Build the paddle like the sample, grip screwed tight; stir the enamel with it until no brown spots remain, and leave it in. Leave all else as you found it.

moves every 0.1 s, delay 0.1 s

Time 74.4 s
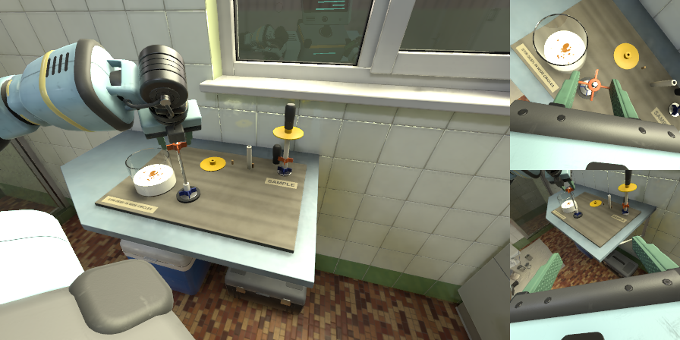C535 R556537274446539575580495560110e607584203 L452565368475581554591500542047e391532321

hold
L500500500
hold
L500502500499499500496
L500506501498499499509
L500512501498500499500
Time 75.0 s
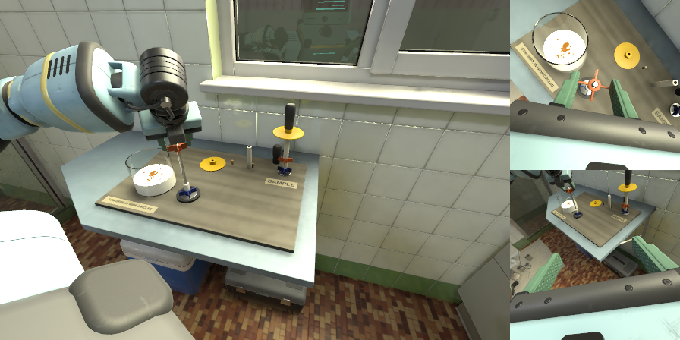C535 R556537274446539575580495560110e607584203 L452566368475581553591500542047e391532321

L499516501
L499520501504500501500
L500524500508500504500e499511502
L500525499510500505500
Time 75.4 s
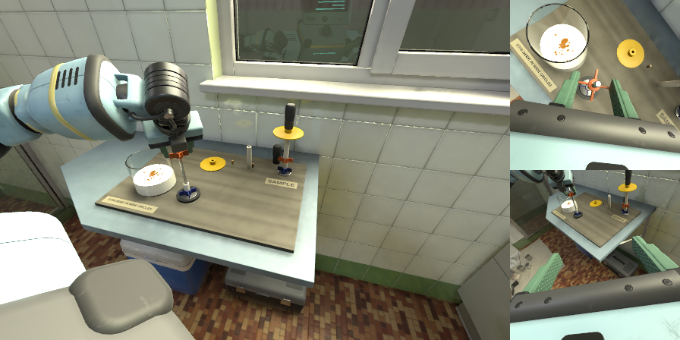C535 R556537274446539575580495560110e607584203 L452574369475580555591500542047e391535321

L500524500509500504500
L500524500507500503509
L500529500
L500528500
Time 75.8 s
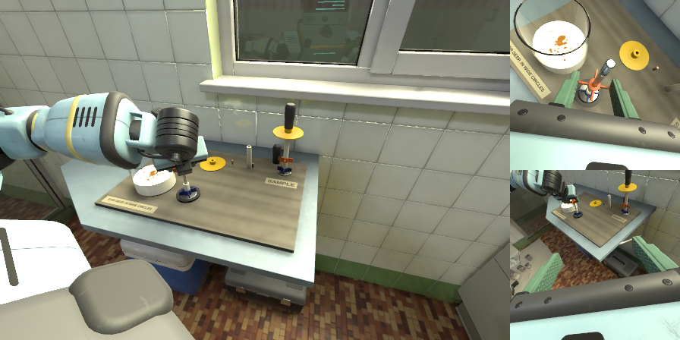C535 R556537274446539575580495560110e607584203 L452583368470571563591500542048e392537322

L500521500500500500500
L500512499
hold
hold
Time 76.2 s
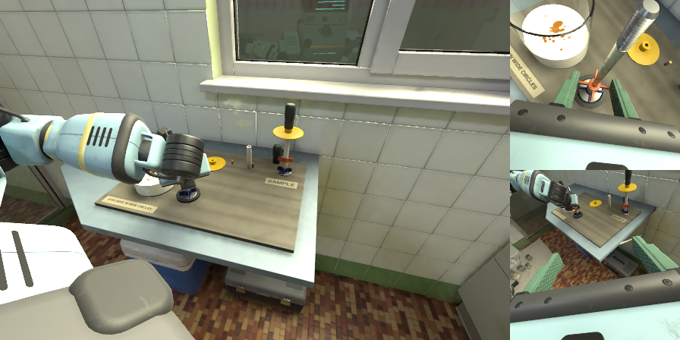C535 R556537274446539575580495560110e607584203 L452592368470571564591500542047e393538323

hold
L500500500500500500500
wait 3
L500500500500500500518
hold
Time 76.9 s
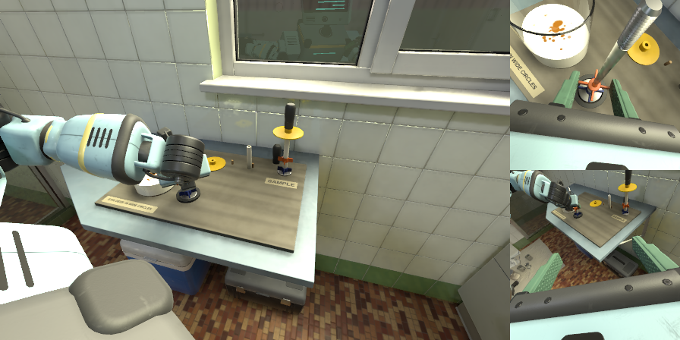C535 R556537274446539575580495560110e607584203 L452592368470570564591500542047e393538323

hold
hold
hold
L502497496
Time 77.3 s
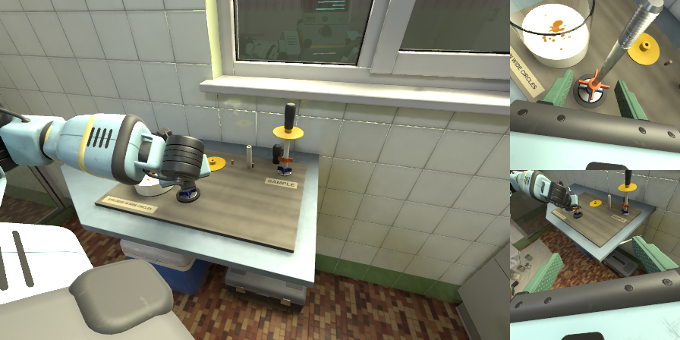C535 R556537274446539575580495560110e607584203 L452592368470570564591500542065e393538323

L504493491
L508488486499500500500
L510484482499501500497
L511485484499503499500
